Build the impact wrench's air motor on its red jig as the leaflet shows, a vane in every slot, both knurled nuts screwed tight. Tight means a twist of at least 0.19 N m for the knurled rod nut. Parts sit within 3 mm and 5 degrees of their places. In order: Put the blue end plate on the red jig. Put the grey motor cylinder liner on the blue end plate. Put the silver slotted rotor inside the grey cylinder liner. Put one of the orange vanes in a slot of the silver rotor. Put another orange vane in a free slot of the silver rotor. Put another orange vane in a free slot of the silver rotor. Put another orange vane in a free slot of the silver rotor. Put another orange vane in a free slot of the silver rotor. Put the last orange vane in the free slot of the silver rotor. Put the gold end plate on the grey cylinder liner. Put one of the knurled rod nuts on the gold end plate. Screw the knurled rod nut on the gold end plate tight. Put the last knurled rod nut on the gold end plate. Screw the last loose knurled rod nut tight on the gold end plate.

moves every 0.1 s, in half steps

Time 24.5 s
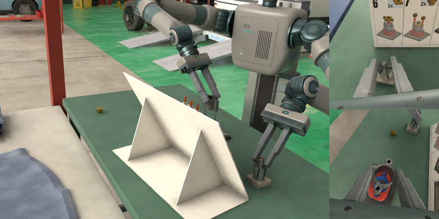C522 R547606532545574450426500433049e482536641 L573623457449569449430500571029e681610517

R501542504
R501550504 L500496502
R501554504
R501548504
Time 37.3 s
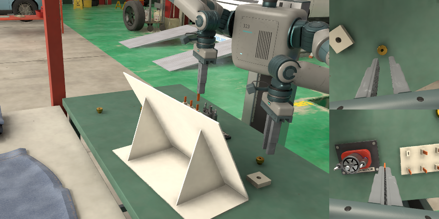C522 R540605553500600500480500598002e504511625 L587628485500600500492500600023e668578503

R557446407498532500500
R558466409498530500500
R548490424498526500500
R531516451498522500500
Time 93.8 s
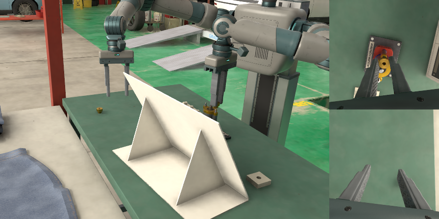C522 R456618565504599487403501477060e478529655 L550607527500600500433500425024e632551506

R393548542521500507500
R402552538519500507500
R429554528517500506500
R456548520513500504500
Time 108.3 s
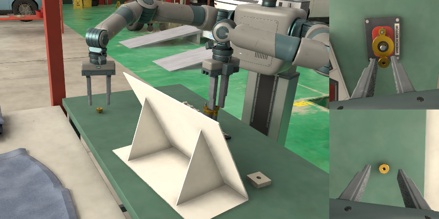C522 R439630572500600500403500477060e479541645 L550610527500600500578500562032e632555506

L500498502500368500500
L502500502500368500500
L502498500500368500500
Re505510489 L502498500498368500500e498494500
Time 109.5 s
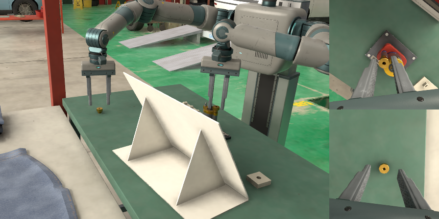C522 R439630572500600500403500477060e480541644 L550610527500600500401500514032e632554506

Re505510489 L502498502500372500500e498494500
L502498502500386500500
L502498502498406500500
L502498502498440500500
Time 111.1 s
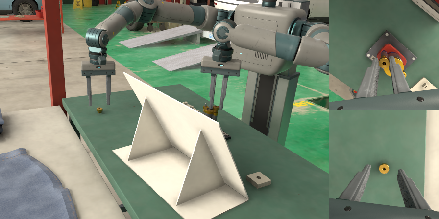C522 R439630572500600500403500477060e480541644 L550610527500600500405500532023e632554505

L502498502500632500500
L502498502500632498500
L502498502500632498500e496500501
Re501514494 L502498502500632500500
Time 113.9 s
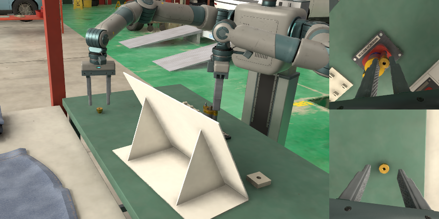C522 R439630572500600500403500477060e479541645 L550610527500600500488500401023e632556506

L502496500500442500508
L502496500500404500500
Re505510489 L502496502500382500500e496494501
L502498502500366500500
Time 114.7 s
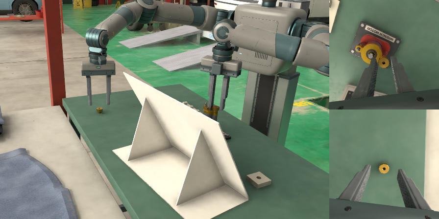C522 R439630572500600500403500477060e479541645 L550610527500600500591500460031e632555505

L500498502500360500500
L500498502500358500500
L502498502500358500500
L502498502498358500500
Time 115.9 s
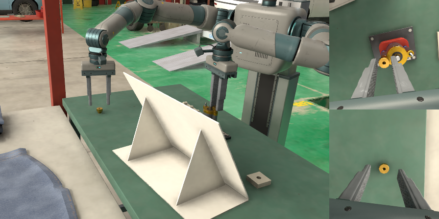C522 R439630572500600500403500477060e479541645 L550610527500600500461500592031e632555506

L502496500498360500500
L500496502500360500500
L500498502500358502500
L500500502500358500500
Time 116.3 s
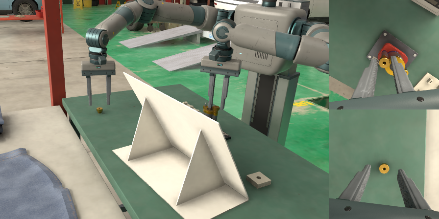C522 R439630572500600500403500477060e480541645 L550610527500600500403500524031e632554505

L502500502500362500500
L502498502500378500500
L502498502500400500500
L502498502500436500500
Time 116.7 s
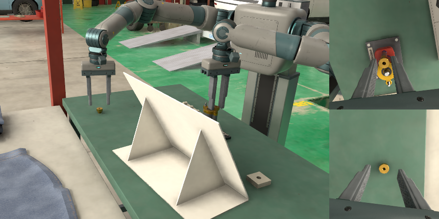C522 R439630572500600500403500477060e480541645 L550610527500600500412500452031e632554505

L502498502500468500500
hold
hold
hold
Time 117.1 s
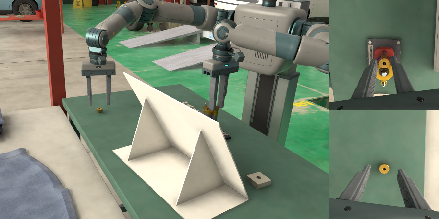C522 R439630572500600500403500477060e480541645 L550610527500600500420500440031e632554505

L502498502500528500480
L502498502500558500500
L500498502500596500500
L500498502500620500500e498502500
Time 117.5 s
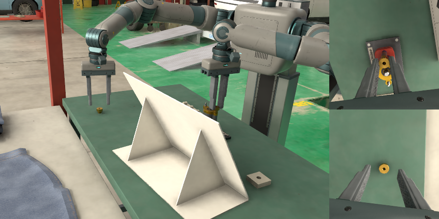C522 R439630572500600500403500477060e480541645 L550610527500600500407500464023e632554505

L500498502500634500500
L500498502500640500500
L502498502500642500500
L502498502500642500500
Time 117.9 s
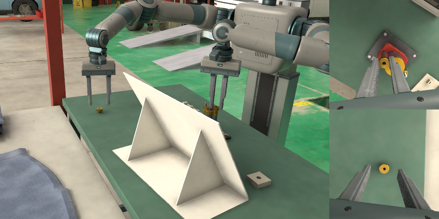C522 R439630572500600500403500477060e479540644 L550610527500600500409500542023e632554506

L502498502500642500500
L502498502500640500500
L502498502500640500500
L502498502500640500500
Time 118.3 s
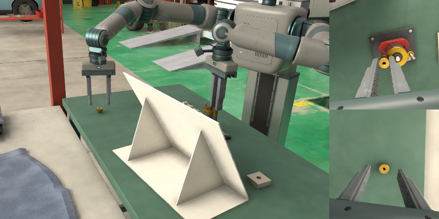C522 R439630572500600500403500477060e479540644 L550610527500600500469500595023e631555506

L502498502500642500500
L502498502500642500500
L502498502500642500500
L502498502500642500500
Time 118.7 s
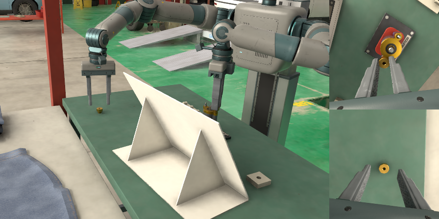C522 R439630572500600500403500477060e479540644 L550610527500600500550500587023e631555506

L502498502500640500500
L502498502500640500500
L502500502500640500500
L502500502500642500500
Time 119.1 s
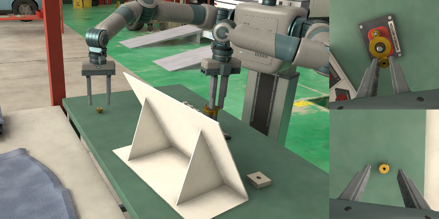C522 R439630572500600500403500477060e479540644 L550610527500600500597500522023e632556506

L502500500500642500500
L502500500500642500500
L502500500500642500500
L502500500500640500500
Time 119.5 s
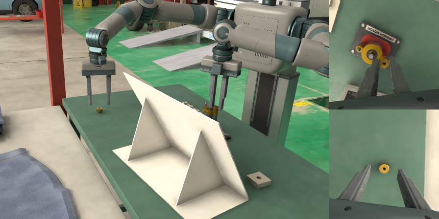C522 R439630572500600500403500477060e479540644 L550610527500600500582500443023e632556505

L502500500500640500500
L502500500500638500500
L502500500500624500500
L500500500500600500500
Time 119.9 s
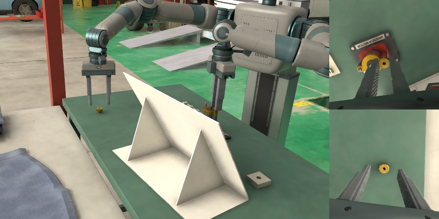C522 R439630572500600500403500477060e479540644 L550610527500600500524500403023e632556506

L500500502500564500500
hold
hold
hold
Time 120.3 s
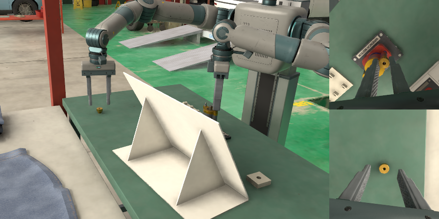C522 R439630572500600500403500477060e479540644 L550610527500600500488500401023e631557506

hold
L502498502500474500515
L502496502500446500508
L500496502500410500500
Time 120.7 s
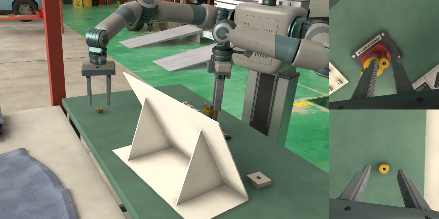C522 R439630572500600500403500477060e479540644 L550610527500600500505500400031e631557506

L500496502500388500500
L502496502500374500500
L502498502500370500500
L502498500500368500500
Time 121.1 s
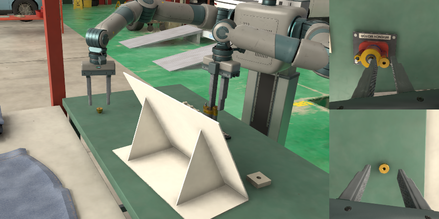C522 R439630572500600500403500477060e479540644 L550610527500600500563500422031e631557506

L502498500500368500500
L502498502500368500500
L502498502500368500500
L502498502500368500500
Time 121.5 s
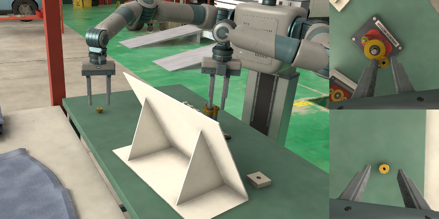C522 R439630572500600500403500477060e479540644 L550610527500600500600500499031e631557506

L502498502500368500500
L500498502500368500500
L500498502500368500500e498494500
L500498502498368500500
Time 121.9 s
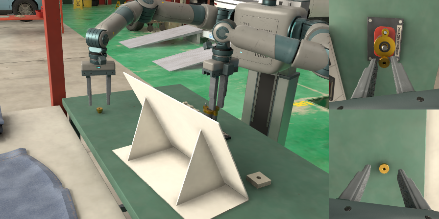C522 R439630572500600500403500477060e479540644 L550610527500600500572500569031e631557506

L502498502498370500500
L502498502500370500500
L502498502500368500500
L502498502500368500500
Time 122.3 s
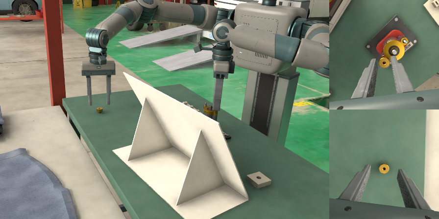C522 R439630572500600500403500477060e479541644 L550610527500600500503500600031e631556506

L502498502500368500500
L502498502500368500500
L502498502500368500500
L502500502500368500500
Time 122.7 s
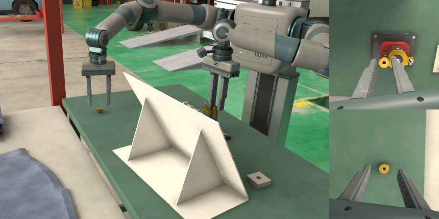C522 R439630572500600500403500477060e479541644 L550610527500600500432500574031e631557506

L502500502500372500500
L502500500498386500500
L502500500498406500500
L502498502500440500500
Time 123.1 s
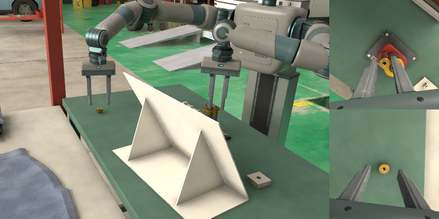C522 R439630572500600500403500477060e479541644 L550610527500600500402500518031e631557506

hold
L500498502
hold
hold
hold
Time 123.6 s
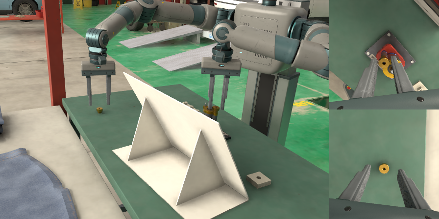C522 R439630572500600500403500477060e479541644 L550610527500600500401500511031e631557506

L502498502498528500480
L502498502498558500500
L502498502500596500500
L502498502500620500500
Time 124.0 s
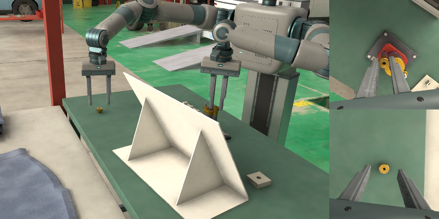C522 R439630572500600500403500477060e479541644 L550611527500600500407500537023e631557506

L502498502500636500500
L502498502500640500500
L502498502500642500500
L502498502500642500500
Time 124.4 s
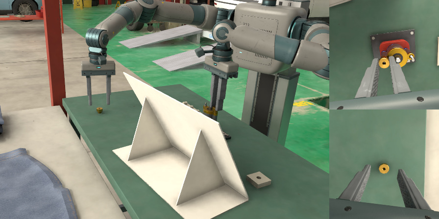C522 R439630572500600500403500477060e479541644 L550611527500600500462500593023e631558506

L502498502500642500500
L502498502500642500500e500496500
L502498502500642500500
L502498502500642500500
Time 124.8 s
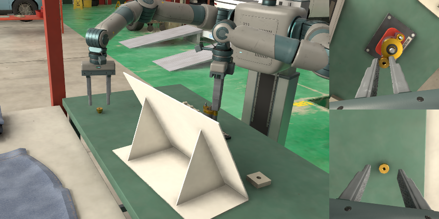C522 R439630572500600500403500477060e479540644 L550611527500600500544500590023e631557506

L502498502502642500500
L502498502502642500500
L502498502500642500500
L502498502500642500500
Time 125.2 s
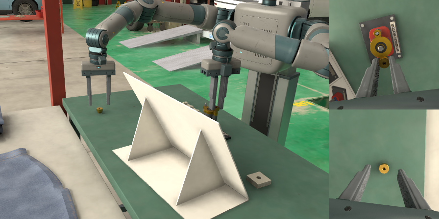C522 R439630572500600500403500477060e479540644 L550611527500600500596500528023e631557506

L502498502500642500500
L502498502500638500500
L502498502500624500500
L502498502500602500500
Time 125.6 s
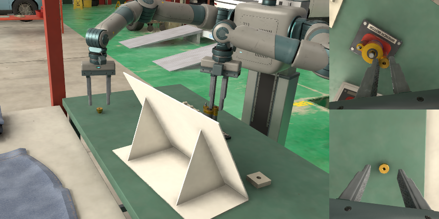C522 R439630572500600500403500477060e479540644 L550611527500600500587500451024e631557506

L502498502500568500500
hold
hold
hold
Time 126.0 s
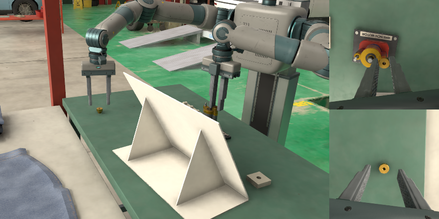C522 R439630572500600500403500477060e479540644 L550611527500600500570500428024e631557506

hold
L502498500500528500500
L502498500500554500500
L502498502500576500500
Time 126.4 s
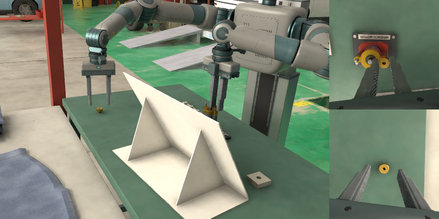C522 R439630572500600500403500477060e479540644 L550611527500600501555500417024e631557506

L502498502500578500500
L502498502500556500500
hold
hold
